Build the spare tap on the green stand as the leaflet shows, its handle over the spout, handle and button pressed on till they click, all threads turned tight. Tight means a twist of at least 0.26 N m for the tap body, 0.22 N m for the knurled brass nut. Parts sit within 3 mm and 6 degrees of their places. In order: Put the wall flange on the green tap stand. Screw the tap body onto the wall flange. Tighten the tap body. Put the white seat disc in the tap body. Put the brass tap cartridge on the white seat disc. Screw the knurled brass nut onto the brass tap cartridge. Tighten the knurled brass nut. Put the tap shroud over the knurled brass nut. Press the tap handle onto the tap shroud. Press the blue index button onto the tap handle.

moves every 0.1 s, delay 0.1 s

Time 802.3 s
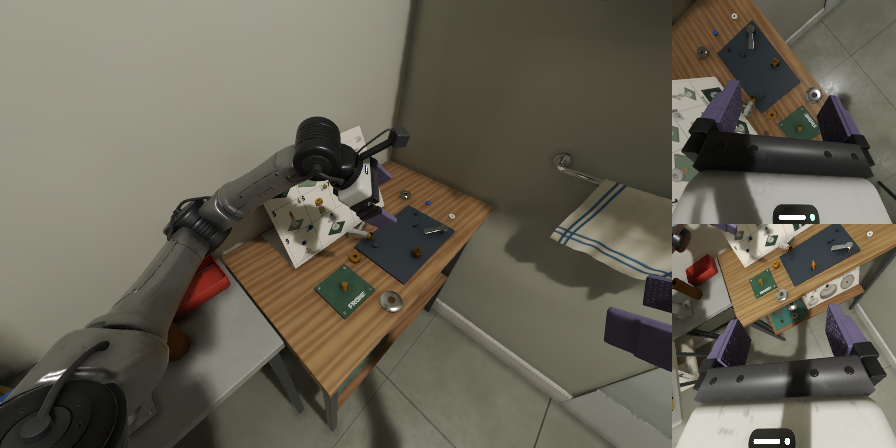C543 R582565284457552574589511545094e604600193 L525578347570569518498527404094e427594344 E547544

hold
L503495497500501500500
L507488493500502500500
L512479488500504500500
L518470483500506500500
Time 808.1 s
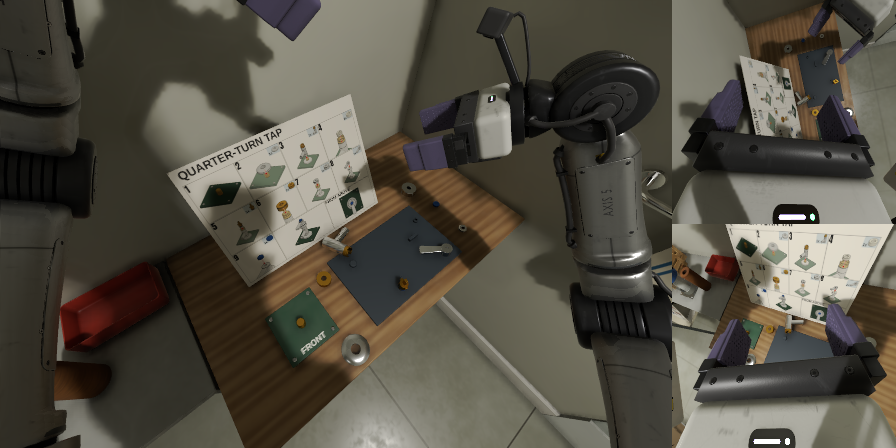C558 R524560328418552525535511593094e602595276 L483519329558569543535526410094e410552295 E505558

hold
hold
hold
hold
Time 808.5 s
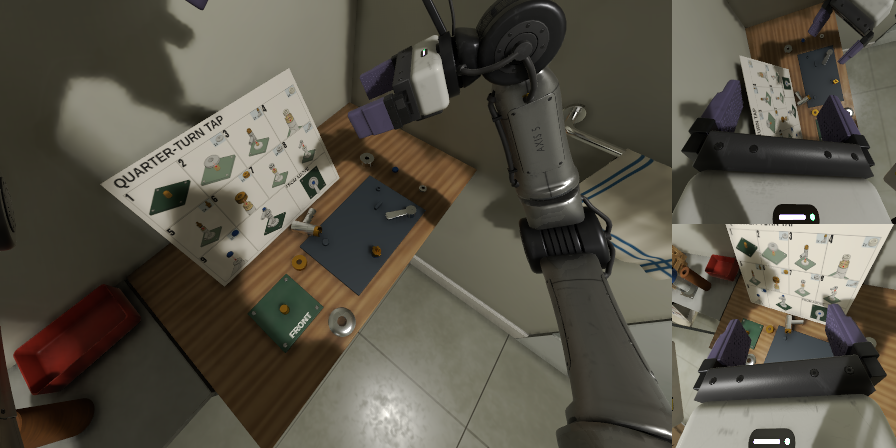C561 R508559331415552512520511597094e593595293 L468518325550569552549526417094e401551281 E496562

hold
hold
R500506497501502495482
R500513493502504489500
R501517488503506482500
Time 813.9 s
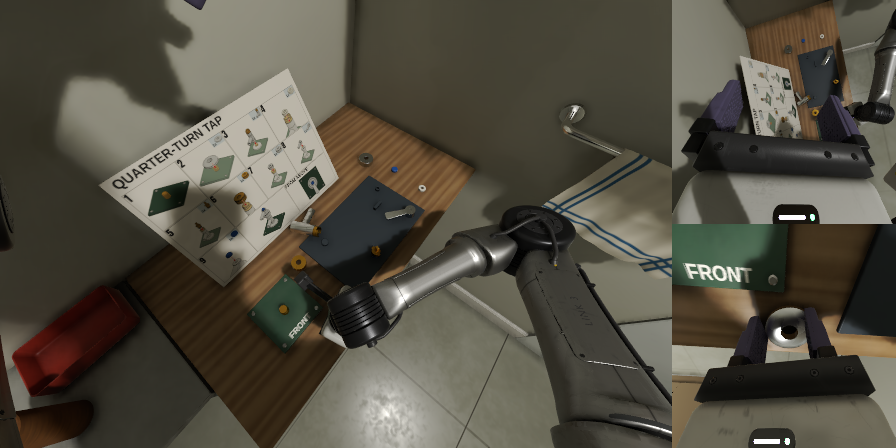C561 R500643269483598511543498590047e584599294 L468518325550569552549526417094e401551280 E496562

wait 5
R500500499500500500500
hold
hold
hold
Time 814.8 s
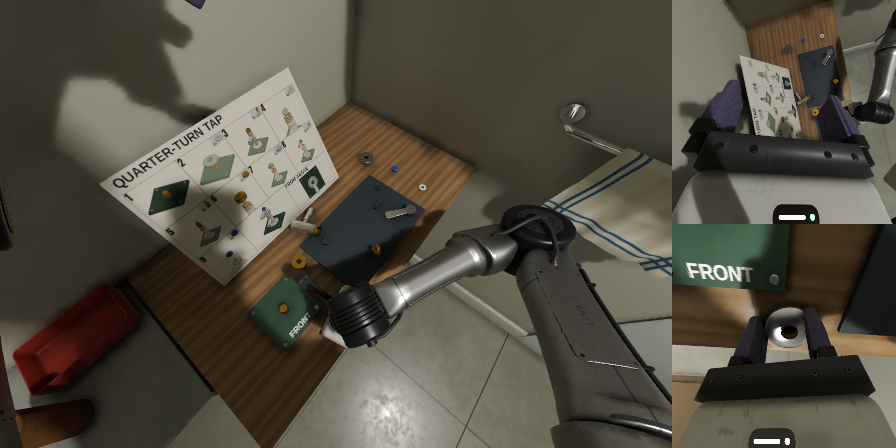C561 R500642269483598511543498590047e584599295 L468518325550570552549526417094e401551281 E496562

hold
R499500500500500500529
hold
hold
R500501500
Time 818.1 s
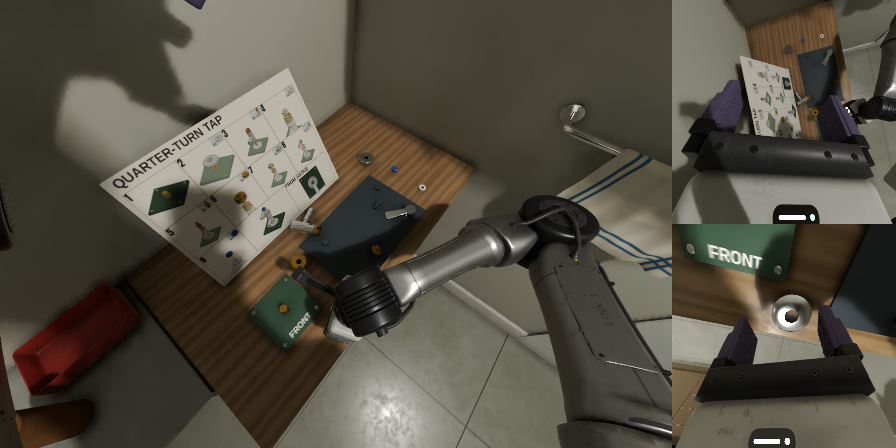C561 R501634270480598506528500596076e587593296 L468518325550569552549526417094e401551281 E496562

R500511504500493500500
R500510502500497500500e502501499
R500509501
R499508501
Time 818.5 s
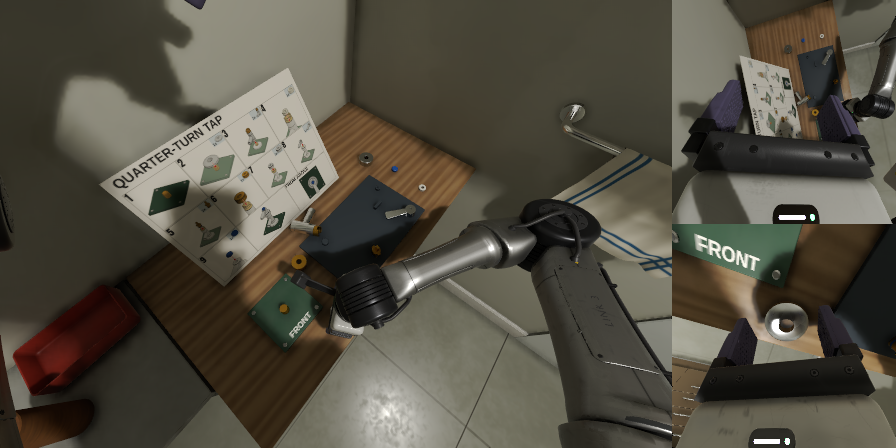C561 R501638272479598504519500598076e589595295 L468518325550569552549526417094e401551281 E496562

R498510500500500500500
R498510500
R499508500
R499506500
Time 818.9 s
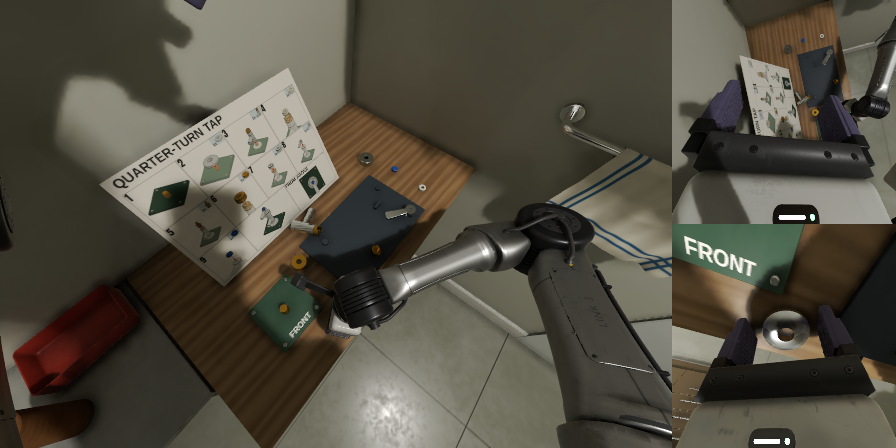C561 R501643272479598504519500598076e588597294 L468518325550570552549526417094e401551281 E496562

hold
hold
R500500500500500500460
R501500500500500500460
R500500500500500500460
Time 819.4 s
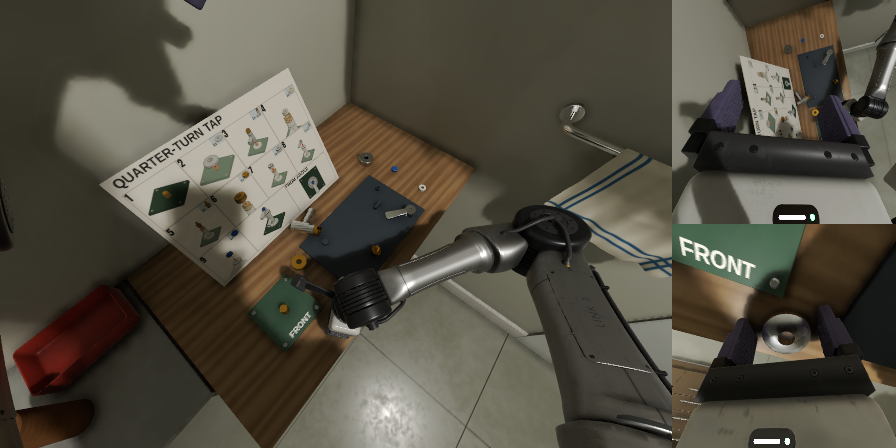C561 R500644272479598504519500598076e588598294 L468518325550569552549526417094e401551281 E496562

R500500500
R500500501500500500460
R500500501500500500460
R500500500500500500490
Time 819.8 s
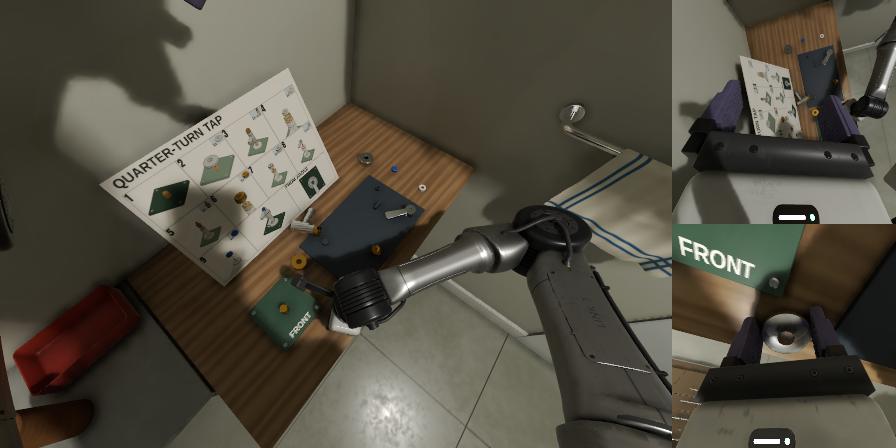C561 R501644272479598504519500598059e588598294 L468518325550569552549526417094e401551281 E496562

R500500500500500500490
R500500500500500500490
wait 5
R500493500
R499485500
R492477501502502501500
R483475501503504501500
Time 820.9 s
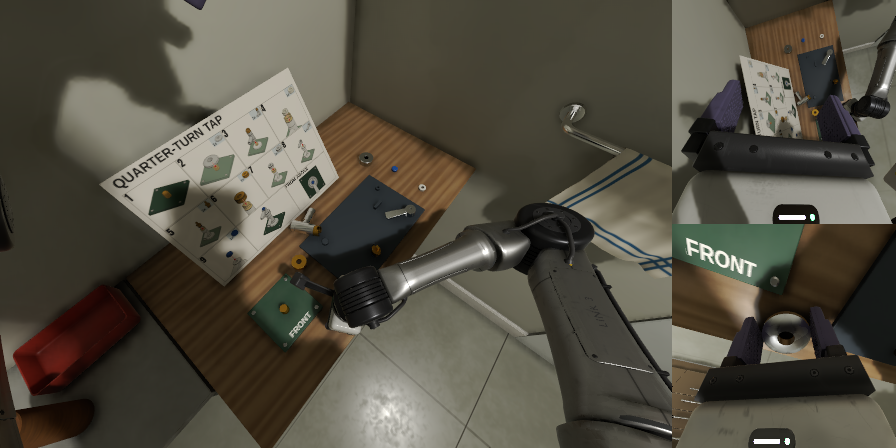C561 R500641272479598504519500598059e588596295 L468518325550569552549526417094e401551281 E496562

R471479502502507501500
R462487503501509501500
R457492503501510501500e453497508
R458496503500510500500
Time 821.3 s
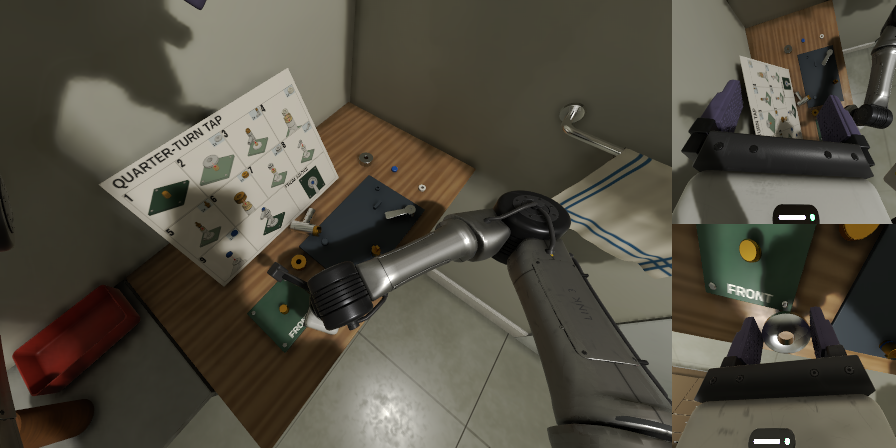C561 R489632273478597509528498596059e575593298 L468518325550569552549526417094e401551280 E496562

R463500503499509500500
R469503502498507500500
R478505501498505500500
R485506500498503500500
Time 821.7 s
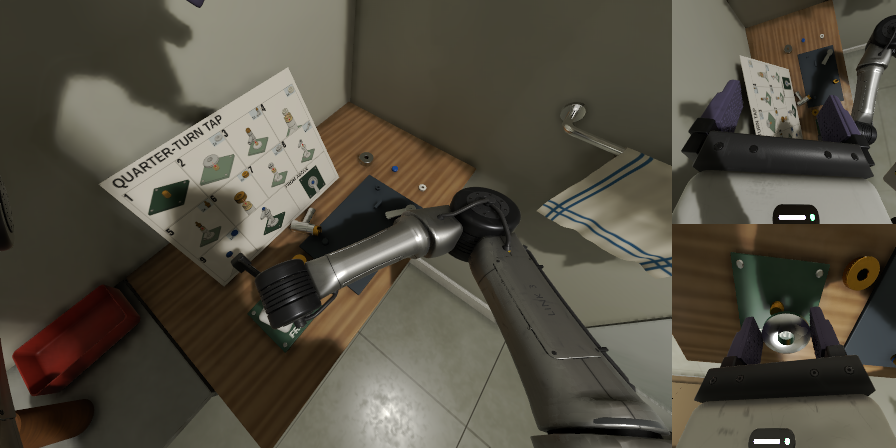C561 R473632274480597510541499591059e558593299 L468518325550570552549526417094e401551280 E496562

R493506500
R498504500
R500502500
hold
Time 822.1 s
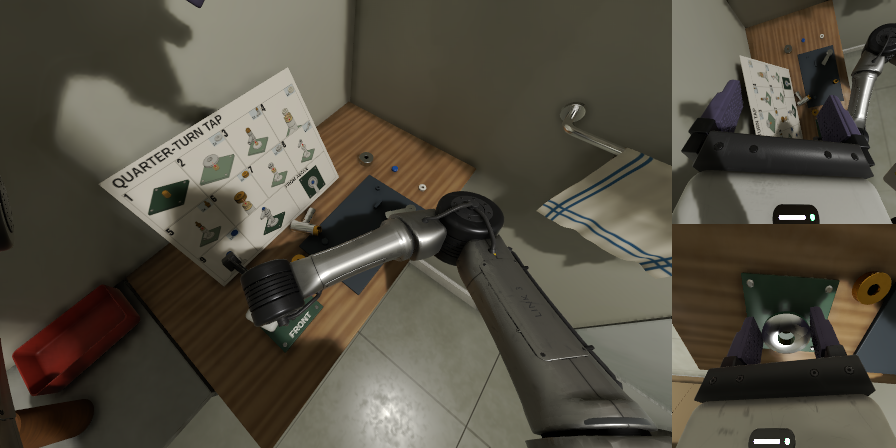C561 R469634274481598509543500590059e554595299 L468518325550570552549526417094e401551281 E496562

hold
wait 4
R500501500
R500503500
R500505500501500500500
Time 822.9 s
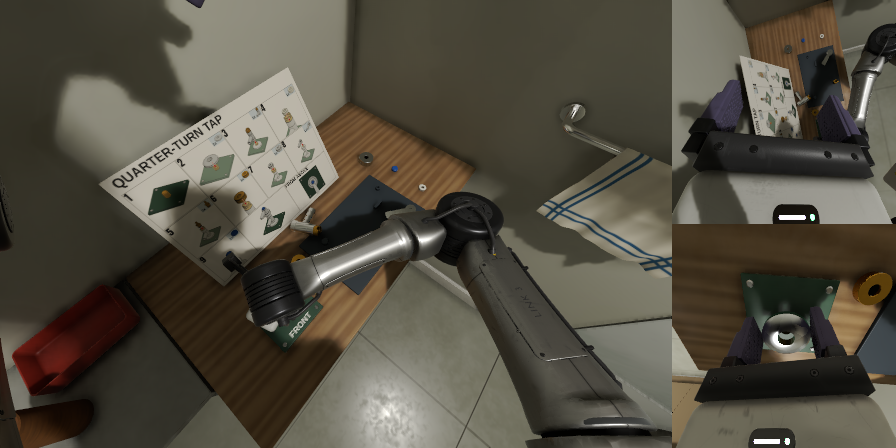C561 R469634274481598509543500590059e554595299 L468518325550569552549526417094e401551281 E496562

R500506500
R500506500
R500506501
R500505501
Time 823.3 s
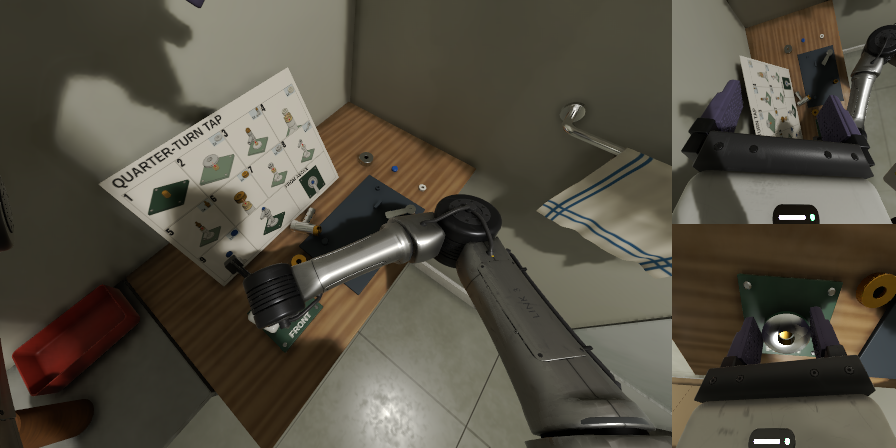C561 R469637274481598510543499590059e554597298 L468518325550570552549526417094e401551281 E496562

R500505500
R500506500
R500506500
R500506500
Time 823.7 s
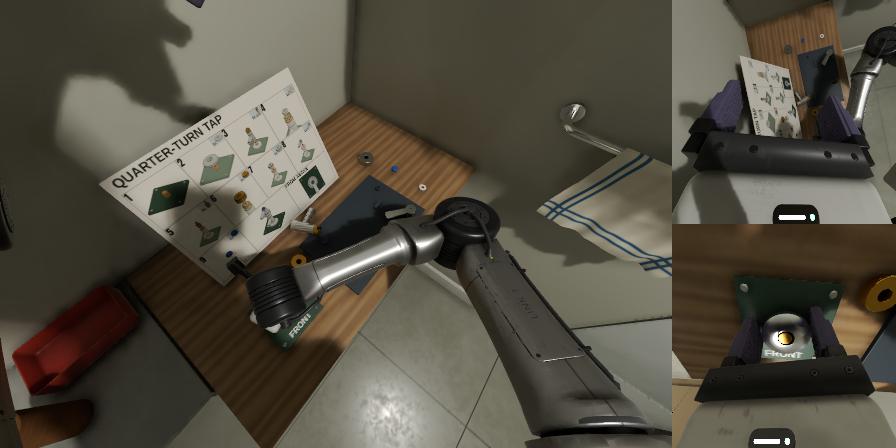C561 R469639274481598510543499590059e554598298 L468518325550569552549526417094e401551281 E496562

R500505500
R500505500
R500504500
hold
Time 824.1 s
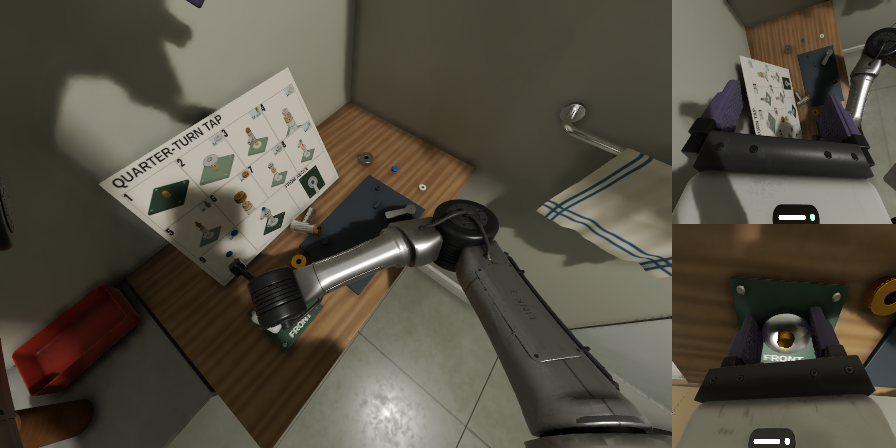C561 R469642274480598510543500590059e554599297 L468518325550569552549526417094e401551281 E496562

R500500500
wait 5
R500500500500500500511
hold
hold
hold
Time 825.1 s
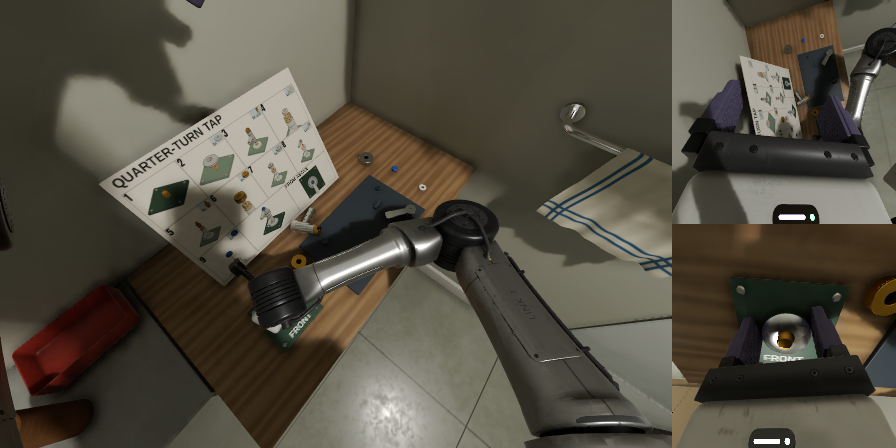C561 R469642274481598510543500590067e554599297 L468518325550569552549526417094e401551281 E496562

hold
hold
R500496500
R500488500
R502479504502501499500
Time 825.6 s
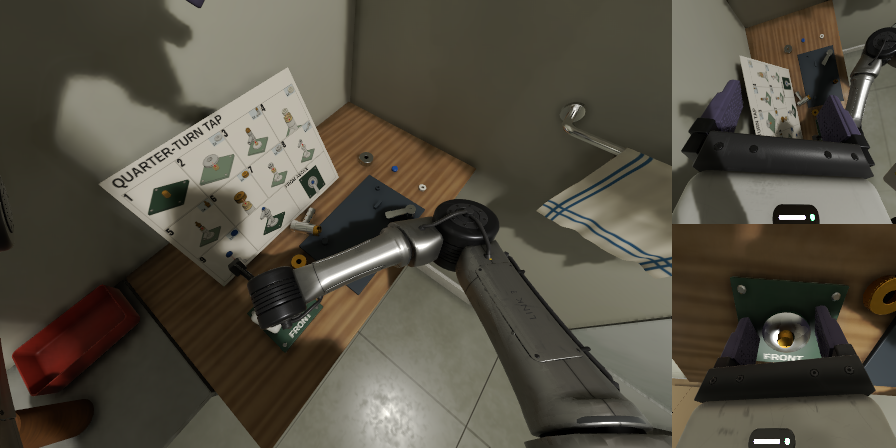C561 R469640274481598510543500590070e554599298 L468518325550569552549526417094e401551281 E496562

R506474512506502497500
R511475524509503496478
R516480537510503498500
R520486545509502502500
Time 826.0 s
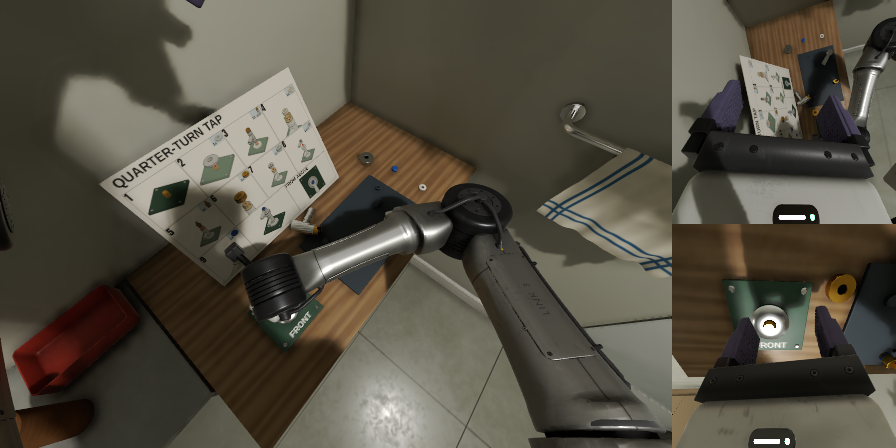C561 R472630282485597520546489588070e555591300 L468518325550569552549526417094e401551281 E496562

R521490547505499507500
R519493546502496511500
R518495544500495514500
R516497539497494515500
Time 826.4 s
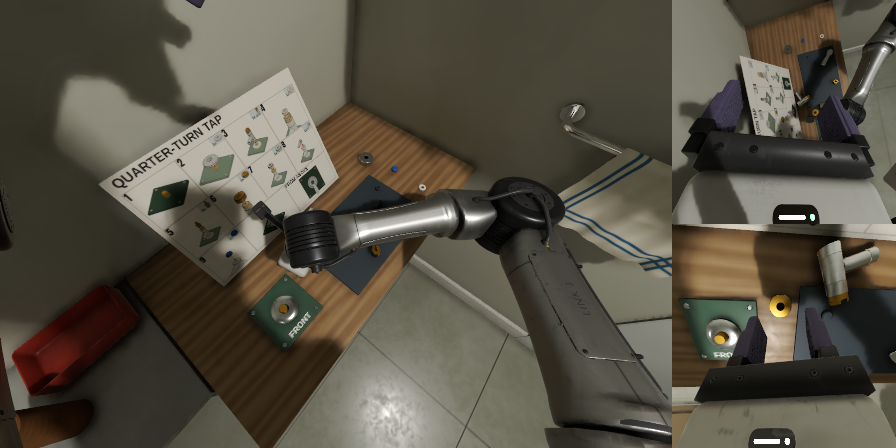C561 R480626302473593525545489589048e571587300 L468518325550569552549526417094e401551280 E496562

R513499532495494516500
R510500525494494515500
R507502519494495513500
R505502516495496511500
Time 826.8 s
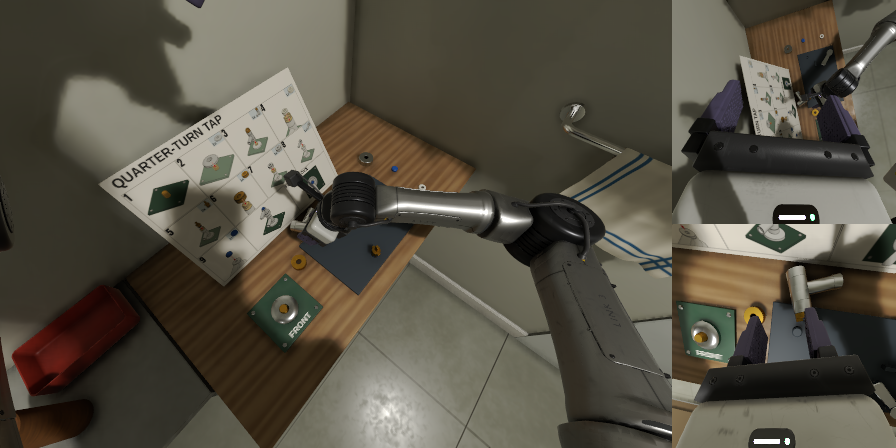C561 R485625314453587516539504592048e588592296 L468518325550569552549526417094e401551281 E496562

R505504513497498508500
R504504509498499505500
R502504505
R500503502500500501500
